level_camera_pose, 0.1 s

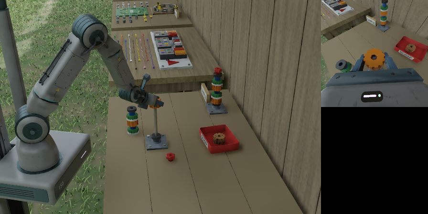R -43 789 1580, 45 56 70, 84 0 -54, 55. Base. Camera 1006, -1 46 89, 100 3 0
R489697645545556570584500446055 B500500500

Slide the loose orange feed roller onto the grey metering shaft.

R489698645545556570584500446045
